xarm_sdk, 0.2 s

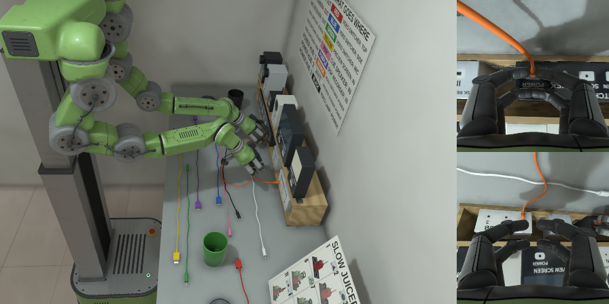R 602 -70 114, 64 11 -76, -17 99 0, 10, tips 18 -13 131, 18 13 131, -18 14 131, -18 -13 131. L 684 188 49, 82 -3 -57, 4 100 0, 6, tips 18 11 130, 18 -12 131, -18 -6 130, -18 5 129. Base. Camera 320 -1017 1070, 12 73 -68, 99 -8 9
right.set_servo_cartesian([601.7, -70.1, 113.5, 179.7, 40.2, -170.5])
right.set_gripper_position(69)
right.move_thumb(18.3, -12.9, 131.0)
right.move_index(18.4, 13.2, 130.6)
right.move_middle(-18.4, 13.6, 131.2)
right.move_ring(-18.4, -12.8, 131.0)
left.set_servo_cartesian([684.5, 188.2, 48.8, -180.0, 54.9, 178.0])
left.set_gripper_position(41)
left.move_thumb(17.8, 10.6, 130.3)
left.move_index(18.4, -11.5, 130.7)
left.move_middle(-18.4, -5.5, 129.6)
left.move_ring(-18.4, 4.9, 129.2)
base.move(0.0, 0.0, 0.0)

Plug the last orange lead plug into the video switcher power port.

right.set_servo_cartesian([602.4, -70.1, 112.9, 179.8, 40.2, -170.5])
right.move_thumb(18.3, -12.9, 131.1)
right.move_index(18.4, 13.1, 130.7)
right.move_middle(-18.4, 14.0, 131.1)
right.move_ring(-18.4, -12.7, 131.1)
left.set_servo_cartesian([687.0, 187.8, 52.5, -180.1, 63.1, 177.9])
left.set_gripper_position(0)
left.move_thumb(18.8, -3.4, 120.3)
left.move_index(19.4, 11.5, 114.7)
left.move_middle(-18.4, 14.5, 114.6)
left.move_ring(-18.4, -14.1, 115.2)
base.move(0.1, 0.0, 0.0)
